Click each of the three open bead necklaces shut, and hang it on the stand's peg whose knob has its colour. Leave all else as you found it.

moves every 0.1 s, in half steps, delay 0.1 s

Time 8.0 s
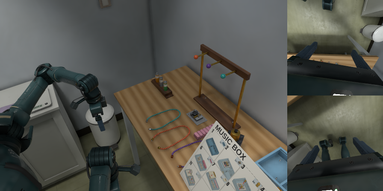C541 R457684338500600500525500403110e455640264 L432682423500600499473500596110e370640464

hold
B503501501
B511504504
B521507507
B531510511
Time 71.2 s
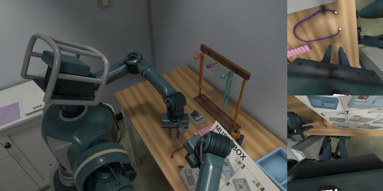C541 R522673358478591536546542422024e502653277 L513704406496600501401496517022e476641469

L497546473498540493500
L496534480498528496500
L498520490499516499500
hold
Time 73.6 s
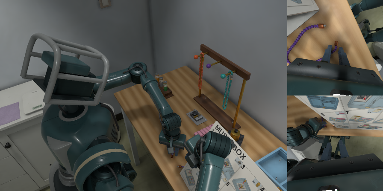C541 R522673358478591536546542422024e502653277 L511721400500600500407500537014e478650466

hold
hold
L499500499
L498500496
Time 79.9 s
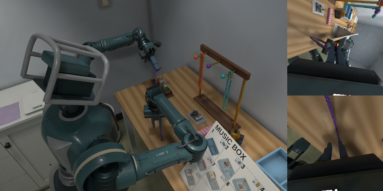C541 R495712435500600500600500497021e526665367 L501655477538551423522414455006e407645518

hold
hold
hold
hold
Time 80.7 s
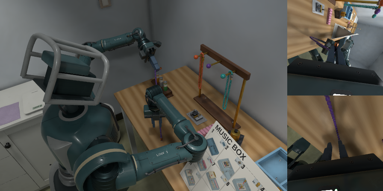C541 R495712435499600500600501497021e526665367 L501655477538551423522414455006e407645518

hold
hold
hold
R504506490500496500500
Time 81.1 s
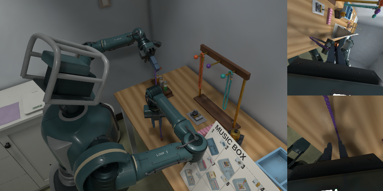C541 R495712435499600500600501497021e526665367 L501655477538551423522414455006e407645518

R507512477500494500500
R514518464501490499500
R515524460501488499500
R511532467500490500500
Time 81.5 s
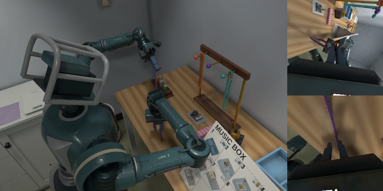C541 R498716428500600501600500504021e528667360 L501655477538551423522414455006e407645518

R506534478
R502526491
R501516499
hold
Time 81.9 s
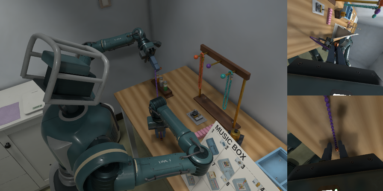C541 R499722426500600501600500506021e528669357 L501655477538551423522414455006e407645518

R500502500500500500488
hold
hold
hold
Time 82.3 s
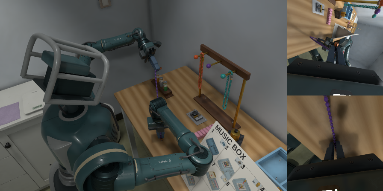C541 R499722426500600501600500506009e528670357 L501655477538551423522414455006e407645518

hold
R500498497
R501500496
R501500493
R500500492
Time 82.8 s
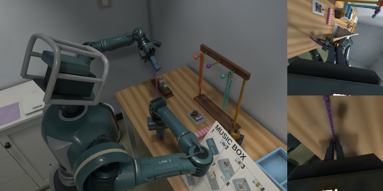C541 R499722425500600501600500506009e528669356 L501655477538551423522414455006e407645518

R500500492
R500500494
R500500494
R500500494499500499491
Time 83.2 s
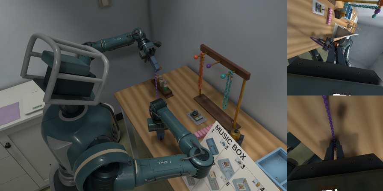C541 R499722423500600501600500506009e529669354 L501655477538551423522414455006e407645518

R501500496
R500500497
R501500496
R500498497
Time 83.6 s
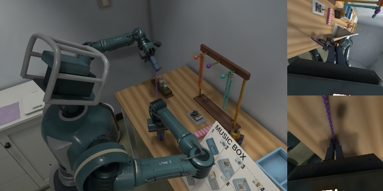C541 R499722422501600500600499506006e529669354 L501655477538551423522414455006e407645518

R500488500500502503500
R500474500499506507500
R501454501499514513500
R503438503501522520500
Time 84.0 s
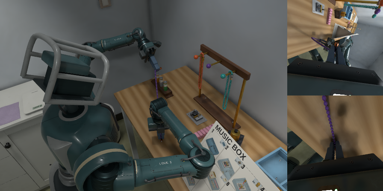C541 R499718422497600500600503503006e529667353 L501655477538551423522414455006e407645518

R507428504503534530500
R509426505505544539500 L500500497
R510426507511552545500 L495504482
R515426508516556547500 L491510462e486498501
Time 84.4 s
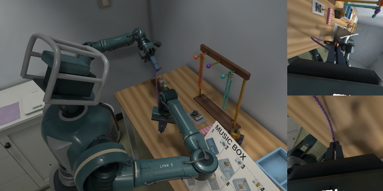C541 R500702423474596507593527476006e531666346 L501655476538551423522414455006e407645518

R517424510522556547500 L484518431499500499500e480500501
R519422512525556544500 L476526405e480504501
R520422513529556540500 L471530392e490500499
R523422516534556537500 L471530387e497498500
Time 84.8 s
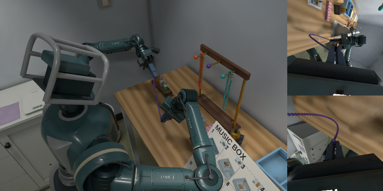C541 R504685426453579539561561450006e530669332 L497660460538550422522413455006e404645519

R524426519537552531500 L473528387
R519434520534546525500 L479524395499500499500
R508452527525532517500 L492516411
R497472533516518509500 L504510433
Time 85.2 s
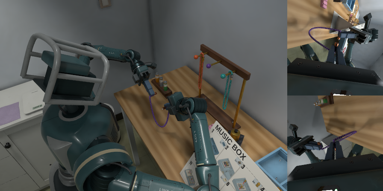C541 R509670430459555573526584452006e528673322 L492666436539550422522413455006e409644518

R492488530509508502500 L508506459
R491498522503504500500 L507502477
R493500510 L505500488
R497500503
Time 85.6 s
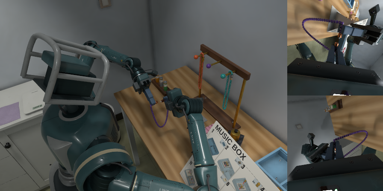C541 R507667435462550578522587455006e528673325 L494667428538550422522413455006e414642517

hold
hold
hold
hold
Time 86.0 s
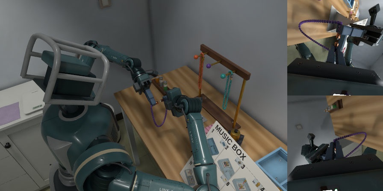C541 R507667435462550578522587455006e528673325 L494667427539550422522413455006e415642517

R494500497
R490500493
R491500492
R493500493
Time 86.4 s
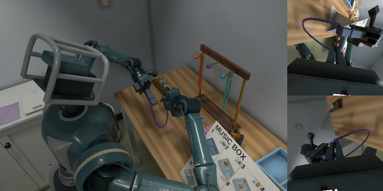C541 R505667434462550578522587455006e528673324 L494667428539550422522413455006e414642517

R493502496
R491502498
R488500495
R484500491
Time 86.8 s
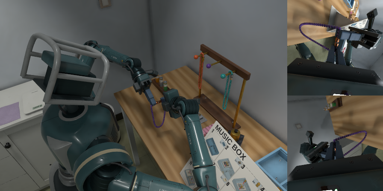C541 R504668434462550578522587455006e528673323 L494667428538550422522413455006e414642517

R481500491
R478500491
R478500491499496501500
R480500492
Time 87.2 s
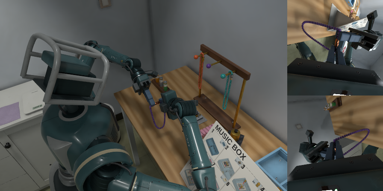C541 R502668432465550579522587455006e528673322 L493667427537550422522413455006e415642517

hold
R484500496
R493500502
R503500506
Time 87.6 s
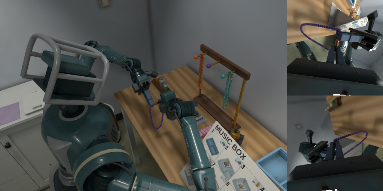C541 R502668432465550579522586455006e528673322 L492667426536550421522413455006e415642517

R509500508
R512500508
R509500505
R506500503
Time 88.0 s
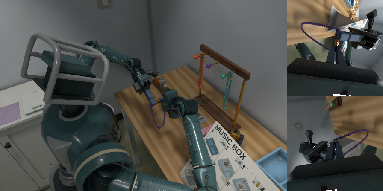C541 R504668434462550578522586455006e528673324 L494667428538550422522413455006e415642517

hold
hold
hold
L497500500500502500518
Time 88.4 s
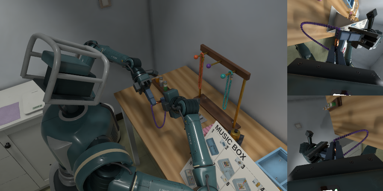C541 R504668434462550578522586455006e528673324 L494667428539550422522413455006e414642517

hold
L499500499
hold
L499500501
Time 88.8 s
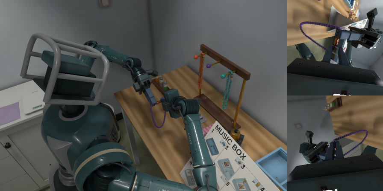C541 R504668434462550578522586455006e528673324 L494667428538550422522413455024e415642517

L495494509
L490488520
L481480539
R500498500 L472476561
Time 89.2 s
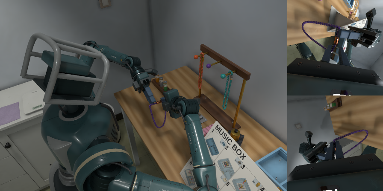C541 R504668434462550578522586455006e528673324 L492665431538550422522413455024e409643518

R504494501499506499500 L463480580
R512490505499512499500 L459488584
R520484508496520499500 L466494570
R529478510494530497500e508460500 L477500549
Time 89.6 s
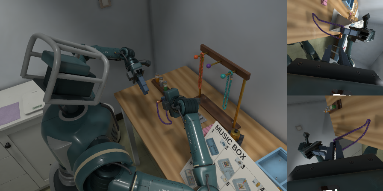C541 R506666435467551579519586452006e529670324 L484661447538549422521413455024e393647518

R539470514491540498500 L488502525
R546464515490548499500
R552462515489552498500
R553460513487554499500
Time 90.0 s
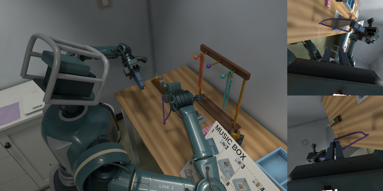C541 R515659437494557582504582443006e531659327 L482662452538549422521413455024e391648518

R553458513487556502500
R553460513487556502500
R552460512489556503500
R550458510490556505500
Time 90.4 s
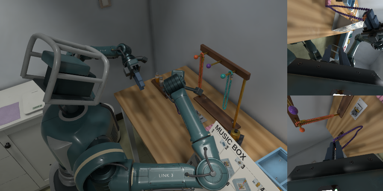C541 R527651440525565572478576439006e532646337 L482662452538550422521413455024e391648518

R550458510490556505500
R547460508489554506500
R546460506490554508500
R543462506492550506500
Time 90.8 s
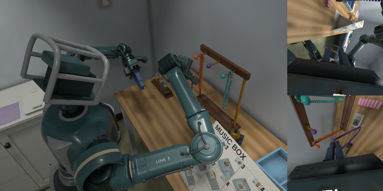C541 R537641442548572550450570448006e528633351 L482662452538550422521413455024e391648518

R536468505495542506500
R527474503496534504500
R520482502497524503500
R511488502499516501500
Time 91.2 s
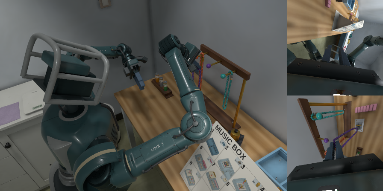C541 R544635443557576531434565463006e524625360 L482662452538550422521413455024e391648518

hold
R501498501500502500500
hold
hold
